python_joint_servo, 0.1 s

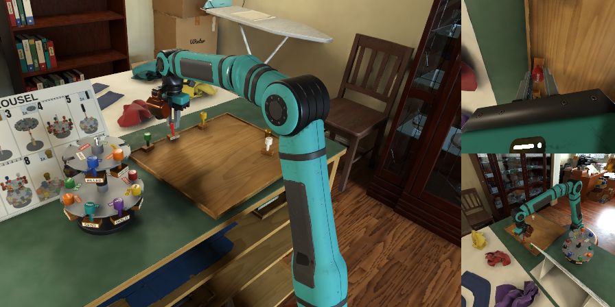R joints 4 17 85 0 78 -114, 828 -47 894, 0 0 -100, -94 -35 0, 22. Camera -179 600 1523, 62 -58 -53, -65 -76 7
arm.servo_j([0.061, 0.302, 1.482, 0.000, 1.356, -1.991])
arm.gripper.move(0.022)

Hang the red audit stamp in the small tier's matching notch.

arm.servo_j([0.047, 0.286, 1.418, 0.001, 1.438, -1.898])
arm.gripper.move(0.000)
